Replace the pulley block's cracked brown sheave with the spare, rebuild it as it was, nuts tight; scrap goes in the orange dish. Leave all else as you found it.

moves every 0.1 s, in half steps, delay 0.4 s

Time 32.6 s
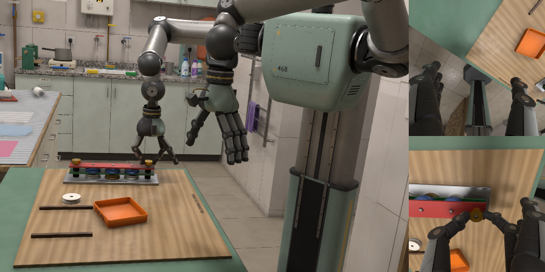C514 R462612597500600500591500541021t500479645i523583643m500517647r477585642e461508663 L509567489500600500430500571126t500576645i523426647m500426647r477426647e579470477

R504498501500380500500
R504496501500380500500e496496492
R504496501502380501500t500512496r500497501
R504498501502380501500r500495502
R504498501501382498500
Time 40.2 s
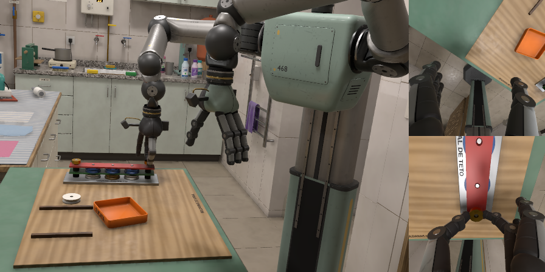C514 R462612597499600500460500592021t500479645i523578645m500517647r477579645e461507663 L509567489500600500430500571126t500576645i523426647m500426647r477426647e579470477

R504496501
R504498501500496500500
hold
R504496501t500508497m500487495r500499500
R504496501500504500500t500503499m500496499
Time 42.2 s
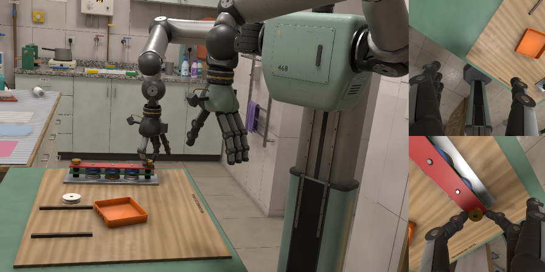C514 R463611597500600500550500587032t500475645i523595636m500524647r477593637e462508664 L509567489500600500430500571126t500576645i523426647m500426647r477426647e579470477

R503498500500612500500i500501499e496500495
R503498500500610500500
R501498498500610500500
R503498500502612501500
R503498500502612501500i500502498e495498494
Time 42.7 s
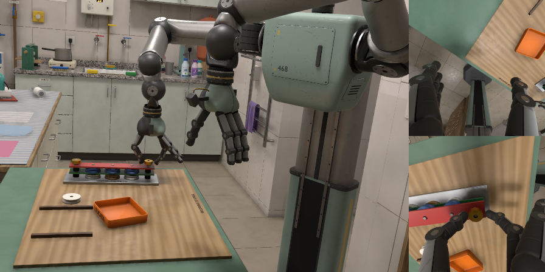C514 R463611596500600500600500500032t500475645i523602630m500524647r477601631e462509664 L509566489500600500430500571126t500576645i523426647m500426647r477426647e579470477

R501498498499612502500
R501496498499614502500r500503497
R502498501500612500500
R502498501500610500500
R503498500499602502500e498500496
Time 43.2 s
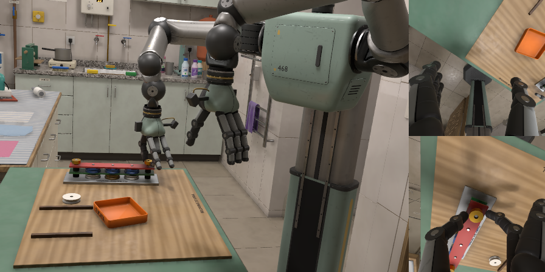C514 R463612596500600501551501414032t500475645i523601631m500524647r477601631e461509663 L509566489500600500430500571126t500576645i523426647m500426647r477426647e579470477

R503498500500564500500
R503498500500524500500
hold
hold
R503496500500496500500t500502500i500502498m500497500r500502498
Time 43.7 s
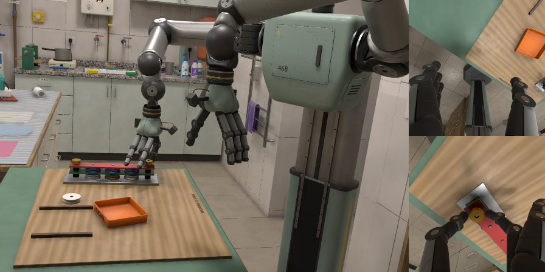C514 R462612596500600500457500410032t500475645i523601631m500524647r477601631e462510663 L509567489500600500430500571126t500576645i523426647m500426647r477426647e579470477

R503496500500486500500t500505500m500494500
R503498500500448500500t500505500
R504498501500410500500t500505500m500494499
R504498501500392500500t500501500m500493499e496492495
R504498501500388500500t500503499i500502498m500494498r500502498
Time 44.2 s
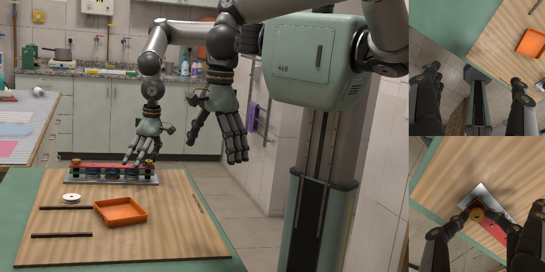C514 R462611596500600500455500411030t500475645i523600631m500523647r477600631e461510663 L509566489500600500430500571126t500576645i523426647m500426647r477426647e579470477

R503498500500390500500t500507498i500499500m500488496r500499500
R504498501500388500500t500512496i500496503m500483493r500496503
R504498501500388500500i500494504r500494504
R504498501500390500500t500512496i500495504m500483494r500495504
R503498500500388500500i500497502r500497502e496494492
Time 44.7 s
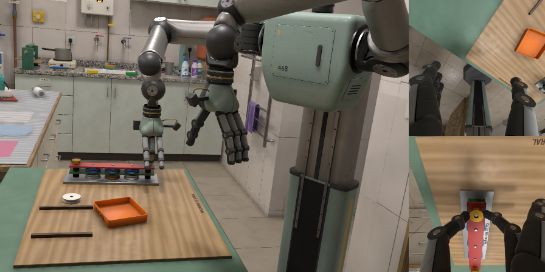C514 R463611596500600500538500408023t500478645i523600632m500518647r477600632e461509663 L509566489500600500430500571126t500576645i523426647m500426647r477426647e579470477

R504498501500388500500m500484494
R504498501500388500500
R504498501500390500500i500497502r500498501
R504498501500388500500i500496502r500496502e496496495
R504498501500388500500
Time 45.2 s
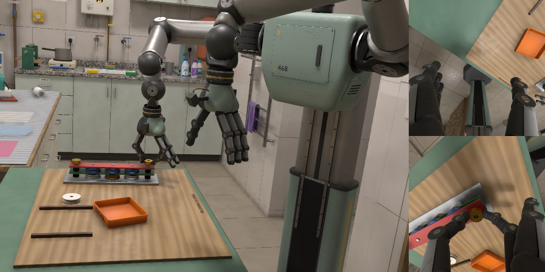C514 R463611596500600500599500486021t500479645i523590639m500517647r477590639e462509663 L509566489500600500430500571126t500576645i523426647m500426647r477426647e579470477

R504498501500388500500r500495503
R504498501500390500500i500496502r500495503
R504498501500390500500i500495503e496494492
R504498501500388500500
R504498501502388501500
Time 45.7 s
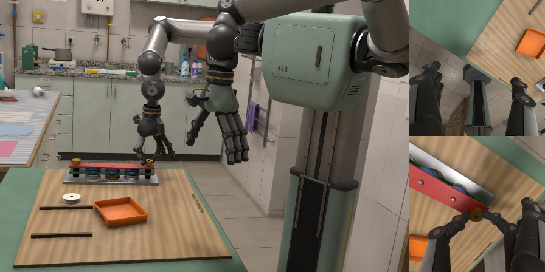C514 R462611597500600500561500579021t500479645i523586642m500517647r477586641e462508664 L509567489500600500430500571126t500576645i523426647m500426647r477426647e579470477

R504498501502390501500
R504496501500388500500
R504496501501388498500e496492495 Le495502504
R504494501501390498500
R504494501500398500500
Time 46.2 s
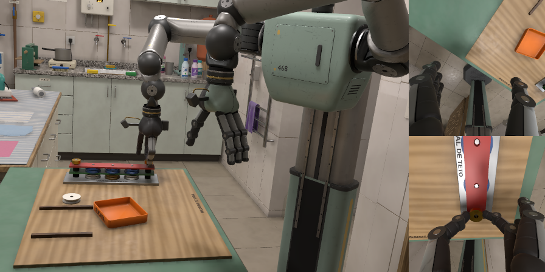C514 R462611597499600500463500593021t500479645i523581644m500517647r477582644e461507663 L509567489500600500430500571126t500576645i523426647m500426647r477426647e579470477

R504496501500436500500
R504496501500476500500
hold
hold
R504482501
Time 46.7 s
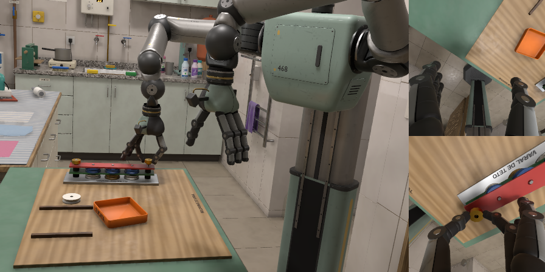C514 R462611596500600500402500522021t500479645i523581644m500518647r477582644e461506663 L509567489500600500430500571126t500576645i523426647m500426647r477426647e579469477

R506470499500506500500
R514472491500528500500
R523484480500556500500e489490474
R532496472500582500500e484490462
R537502465500600500500
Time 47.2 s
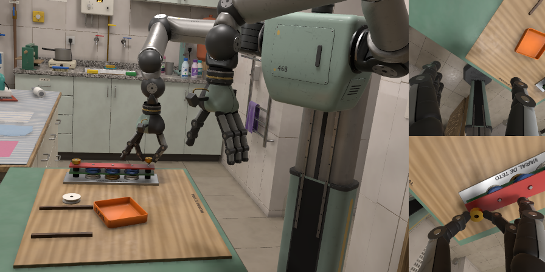C514 R462608597500600500402500517021t500479645i523581644m500518647r477582644e462506663 L509567489500600500430500571126t500576645i523426647m500426647r477426647e579469477

R542506462500606500500
R543510460502608501500
R545516461500610500500e481508435
R544522463499612502500e483512437
R538530466499614502500e489518439
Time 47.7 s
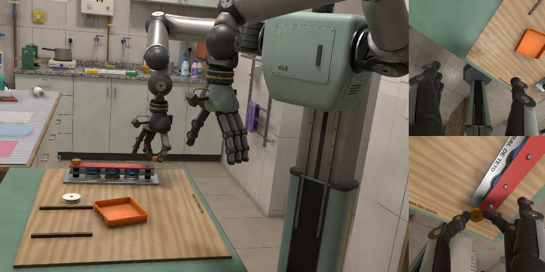C514 R470607590500600500434500575021t500479645i523581644m500518647r477582644e459504658 L509567489500600500430500571126t500576645i523426647m500426647r477426647e579469477

R532540472500614500500e489526449
R522542481499614502500e496530459
R514542488499614502500e499532472
R508534493499598502500e499526484
R506530499499578502500e500522490
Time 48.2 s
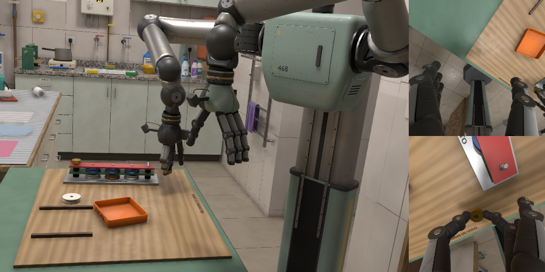C514 R480613580500600500531500595021t500479645i523581644m500518647r477582644e454508641 L509566489500600500430500571126t500576645i523426647m500426647r477426647e579469477

R504522501500548500500
R503516500
hold
hold
hold
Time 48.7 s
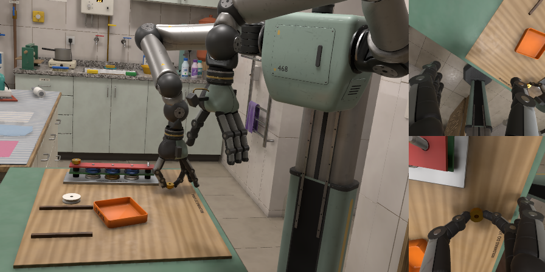C514 R483624577500600500593500537021t500479645i523581644m500518647r477582644e454515635 L509567489500600500430500571126t500576645i523426647m500426647r477426647e579469477

Rt500507498m500490497
Rt500501500m500498500
Rt500499500m500501500
R503496500
Rt500499499m500500499
R503494500t500499500m500500499
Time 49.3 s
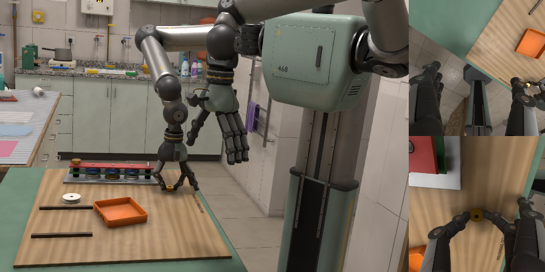C514 R483625577500600500594500533021t500479645i523581644m500518647r477582644e454516634 L509566489500600500430500571126t500576645i523426647m500426647r477426647e579470477

R503480502t500496500m500504500
R503466502499506502500t500492500i500510494m500508500r500509494
R500452500499528502500t500494500i500516490m500507500r500512492
R496440499500554500500t500497500i500516489m500504500r500513492
R476432502500582500500i500513490r500513491
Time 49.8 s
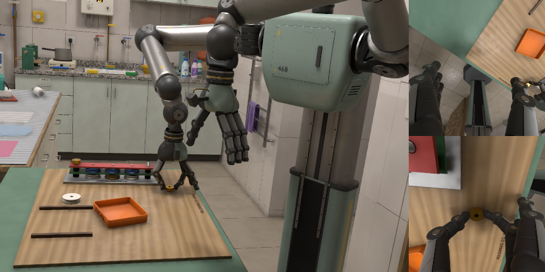C514 R483624577500600500594500533025t500477645i523581644m500520647r477582644e454516634 L509567489500600500430500571126t500576645i523426647m500426647r477426647e579470477

R455434506500600500500i500505496r500510492
R434450507500608500500i500503497e505474536
R417472510500610500500i500504497e506484532
R411488510500608500500i500505496r500504496e503494525
R411496510500608500500r500504496e502500517
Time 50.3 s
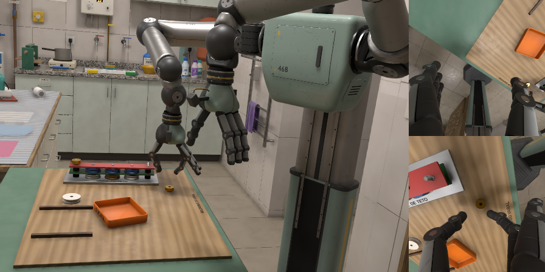C514 R479610578500600500599500486037t500472645i523596635m500527647r477597634e454510640 L509567489500600500430500571126t500576645i523426647m500426647r477426647e579470477

R409498511499608502500
R410498512500608503500i500501499
R410496512500608503500
R411496510499608502500
R411498510499608502500i500502498r500504496e493502482
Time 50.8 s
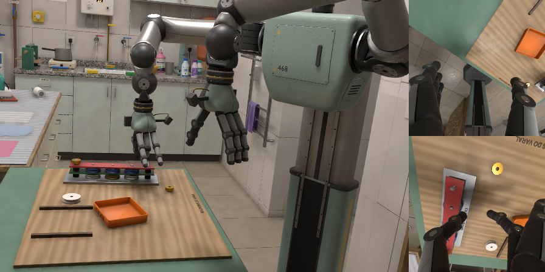C514 R455605580500600500540500408037t500472645i523601630m500527647r477598633e456507649 L509567489500600500430500571126t500576645i523426647m500426647r477426647e579469477

R409498511499606502500e492494474
R409496511499608502500e493492467
R411496510499608502500e492498458 Le496506499
R421502510500608503500r500504496e490508457
R433506509500606503500e492518458
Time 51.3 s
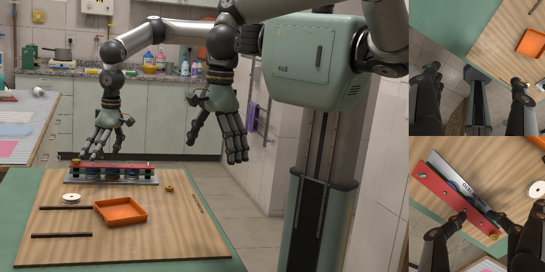C514 R430605583500600500443500418037t500472645i523601631m500527647r477598633e456508649 L509567489500600500430500571126t500576645i523426647m500426647r477426647e579470477

R454510505499590502500e497514465
R474516505499568502500e496516472
R490510503500538503500e496514482
R500502500502512501500r500504496
hold
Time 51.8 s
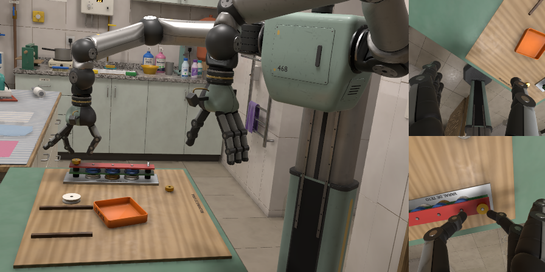C514 R408606585500600500400500503037t500472645i523601631m500527647r477597634e454509640 L509566489500600500430500571126t500576645i523426647m500426647r477426647e579470477

hold
R507510500500510500500t500502500i500502498m500497500r500505495
R510522500500520500500t500506500m500494500
R507520500499514502500
R504510501t500506500m500494500
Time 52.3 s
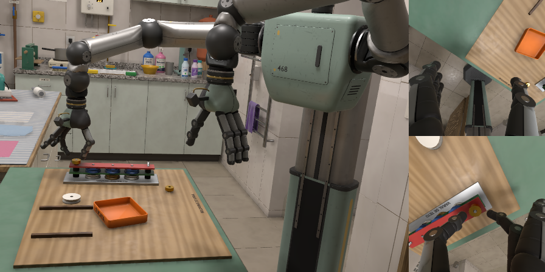C514 R405608586500600500404500527037t500472645i523601631m500527647r477597634e454511636 L509566489500600500430500571126t500576645i523426647m500426647r477426647e579470477

Rt500506500m500494500
R506496499500500500500t500506500m500494500
Rt500502499m500497499
R503498500t500511495i500501499m500481492r500503497
R503498500500498500500t500521490i500498502m500466482r500501500
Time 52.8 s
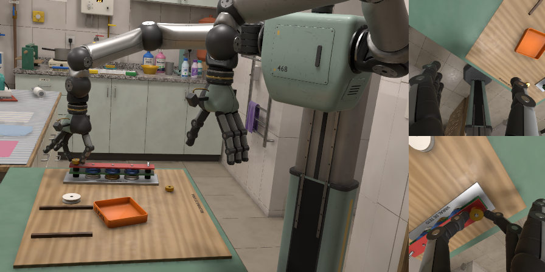C514 R406613586500600500407500536025t500477645i523600631m500520647r477598634e454513637 L509567489500600500430500571126t500576645i523426647m500426647r477426647e579470477

R503496500500490500500t500528486i500495504m500458474r500497502
R503496500500470500500i500493505r500495504
R503496500500448500500t500528486i500493505r500494505
R504496498502420501500i500493505r500493505
R504496498502398501500i500493504r500495503e498484486
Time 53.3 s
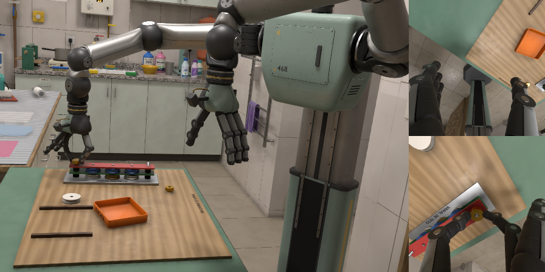C514 R406613586500600500406500535020t500480644i523599633m500518646r477597634e454513637 L509567489500600500430500571126t500576645i523426647m500426647r477426647e579470477

R504496498500388500500i500493504r500497502
R504494498500384500500t500527487i500494503r500496502
R504496498500386500500i500494503r500495503
R504496498501386498500i500494503r500496502e497482480
R504494498502386501500i500494503r500496502 Le493504502
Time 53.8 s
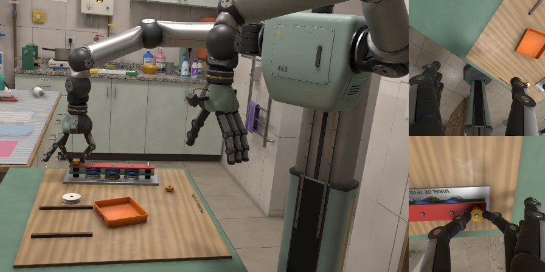C514 R406613586500600500405500467019t500481644i523588640m500517646r477589640e454511636 L509566489500600500430500571126t500576645i523426647m500426647r477426647e579470477

R504494498502386501500
R506496499500384500500i500497501r500497501e500496490
R508506506503384500500t500522489m500467479r500497501e501514496
R506506505501384498500e499510494
R506506505501386498500t500523488r500497501e499510494
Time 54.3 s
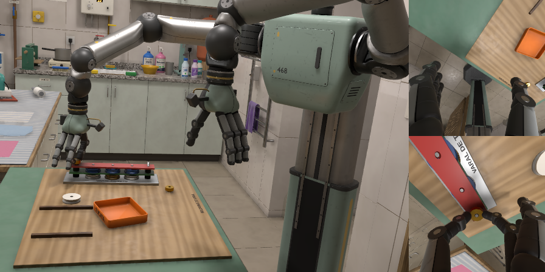C514 R406612585499600500483500401018t500481644i523580644m500516646r477583643e453506634 L509566489500600500430500571126t500576645i523426647m500426647r477426647e579471477

R504506505503386500500e500506490
R504506505503386500500
R502506504503384500500e497504490
R500506503502384501500e498514499
R500506503500386500500
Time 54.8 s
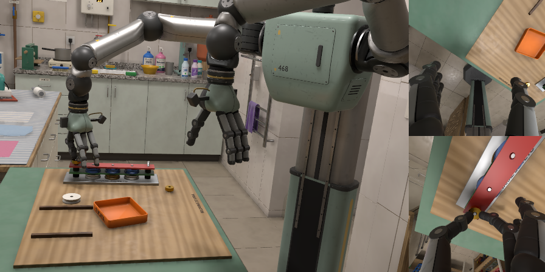C514 R407611585500600500579500439009t500485643i523577645m500511644r477579644e453505634 L509566489500600500430500571126t500576645i523426647m500426647r477426647e579470477

R500506503500386500500
R500506500502384501500e497500490
R501506498502384501500e499508492
R501506498502384501500e500512493
R501506498502386501500
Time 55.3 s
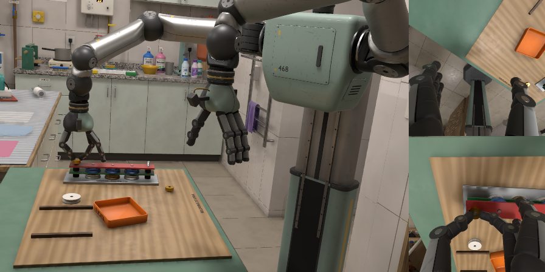C514 R407611586500600500591500541009t500485643i523577645m500511644r477578645e453505635 L509566490500600500430500571126t500576645i523426647m500426647r477426647e579470477

R502506497500386500500e498506493
R502506497500384500500
R504506495500384500500
R504506495500392500500
R505506496500432500500
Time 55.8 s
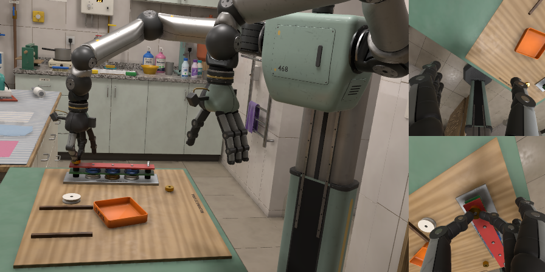C514 R407611586500600500508500600009t500485643i523577645m500512644r477578645e453504634 L509566489500600500430500571126t500576645i523426647m500426647r477426647e579470477

hold
hold
hold
R503498500500500500500
hold
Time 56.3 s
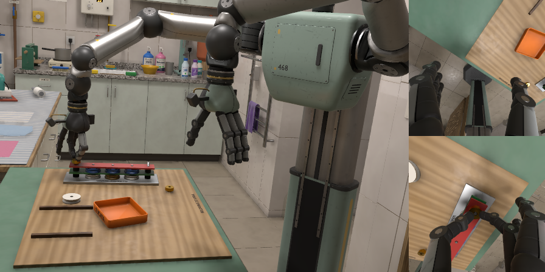C514 R406611586499600500431499572009t500485643i523577645m500512644r477578645e453502633 L509567489500600500430500571126t500576645i523426647m500426647r477426647e579470477

hold
hold
R504496501500500500500
hold
hold
hold
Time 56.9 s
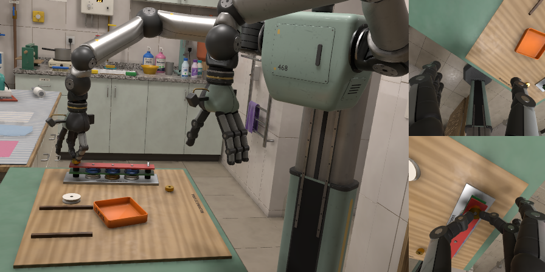C514 R406611586499600501430499572009t500485643i523577645m500512645r477578645e453502633 L509567489500600500430500571126t500576645i523426647m500426647r477426647e579470476

R506502499500502500500t500521489i500501500
R507506498498504499500t500514494i500508496m500477488r500507497
R508506496498506499500t500499500i500514492m500497498r500514492
R507506498500510500500t500490502i500518489m500510502r500518489
R507508498500522500500t500488502i500514491m500513502
R507506498500540500500t500486503i500510493m500514503r500511492
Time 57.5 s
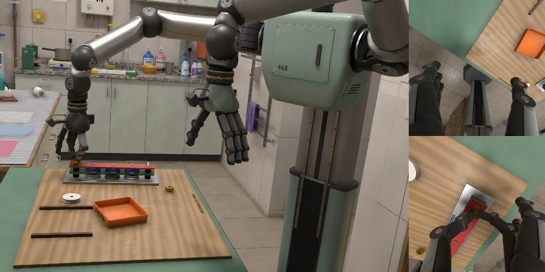C514 R406611586499600501431499572009t500485643i523578645m500512645r477578645e453502633 L509566489500600500430500571126t500576645i523426647m500426647r477426647e579470476

R506506499498572499500t500485504i500507494m500511502r500507495
R504506501500602500500t500486504i500506495m500503501r500506496
R505500504500614500500t500497501m500499500r500504497
R506496502499616502500t500502500i500502499
R506496502499616502500t500504499i500501499
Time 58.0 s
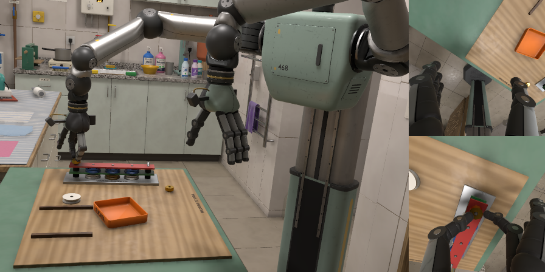C514 R406611586499600500444500583022t500482642i523596634m500522646r477596634e453503634 L509566489500600500430500571126t500576645i523426647m500426647r477426647e579470477

R506496499500616500500
R503498500500616500500m500499500
R504498498499614502500e499510494
R503498500499616502500
R503496500497616500500
